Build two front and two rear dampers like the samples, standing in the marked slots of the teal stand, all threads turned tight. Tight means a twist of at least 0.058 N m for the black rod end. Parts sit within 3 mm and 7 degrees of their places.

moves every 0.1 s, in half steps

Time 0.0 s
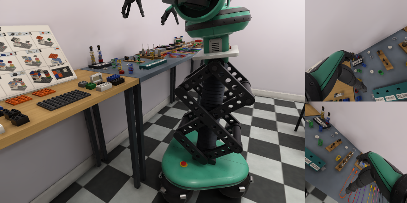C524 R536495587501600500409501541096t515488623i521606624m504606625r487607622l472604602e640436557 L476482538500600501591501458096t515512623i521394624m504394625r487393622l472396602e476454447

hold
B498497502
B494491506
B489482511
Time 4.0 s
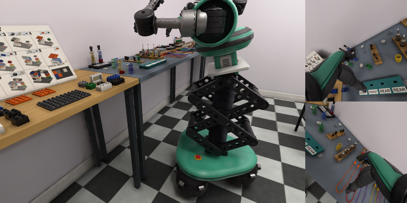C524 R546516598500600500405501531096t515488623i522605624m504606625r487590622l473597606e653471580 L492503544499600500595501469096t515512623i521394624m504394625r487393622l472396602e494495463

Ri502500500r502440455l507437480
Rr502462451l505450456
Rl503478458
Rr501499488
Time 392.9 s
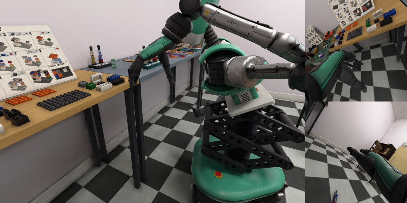C524 R629679573554575539565434537056t582571591i524637605m504648606r484642599l462620590e639602516 L499538373500600500599499488096t515512623i521394624m504394625r487393622l472396602e595524340

Rt465398532i496493503m500482504r504492504l507504495
Rt435411511m500489501r503491504l506505494
Rt443445495i499496501m500495499r502494502
Rt469473488m500498499
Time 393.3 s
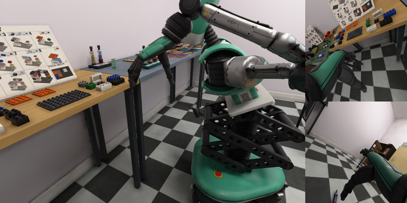C524 R629679573554575539565434537096t527474614i521630607m504632608r487632604l468623585e639602516 L499538373500600500599499488096t515512623i521394624m504394625r487393622l472396602e595524340

Rt489490492m500498500
hold
Rt496499498
Rt503503503i501502499
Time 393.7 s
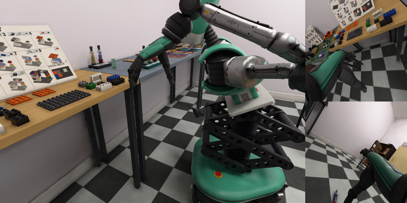C524 R629679573554575539565434537096t515464607i521629607m504631608r488631604l470623585e639602516 L499538373500600500599499488096t515512623i521394624m504394625r487393622l472396602e595524340

Rt526521512i504507496m500506500r499502500
Rt554556509i508511492m501516498r497505499l496502498
Rt557590490i510511491m501519495r493511495l491502498
Rt531599468i509510490m501518490r492511493l487501497
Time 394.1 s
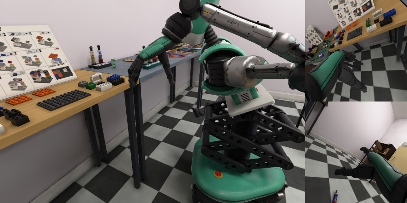C524 R629679573554575539565434537096t577533611i530642598m505649604r482640601l463625584e639602516 L499538373501600500599499488096t515512623i521394624m504394625r487393622l472396602e595524340

Rt504571470r493510492l486500498
Rt490536483r496506494l490499498
Rt492513495
Rt495504499
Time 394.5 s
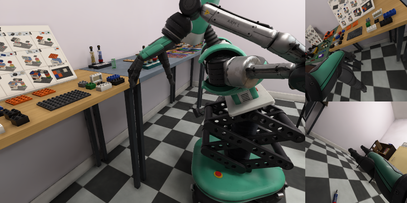C524 R629679573554575539565434537051t571585588i534646593m505657598r477648593l452624582e639602516 L499538373501600500599499488096t515512623i521394624m504394625r487393622l472396602e595524340

R498500501t497502499
R498502504504496502500l499500500
R493506508508494507500
R489510508512490513500
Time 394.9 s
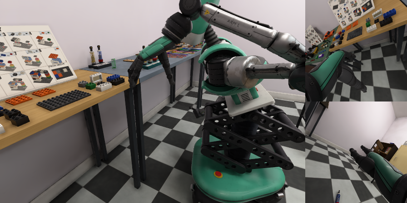C524 R628680575551575543566434536049t568587587i534646593m505657598r477648593l451624582e639602516 L500538373500600500599499488096t515512623i521394624m504394625r487393622l472396602e595524340

R481514512516484518500
R475516517521480524500
R464518519524476532500
R454518522525472539500
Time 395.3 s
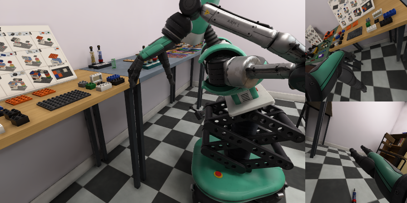C524 R621684579528574561573442537049t568587587i534646593m505657598r477648593l450624582e640602515 L499538373501600500599499488096t515512623i521394624m504394625r487393622l472396602e595524340

R440516523525466546500
R425514524524460555500
R409512522518454564500e510494503
R394508513512450572500e511494502
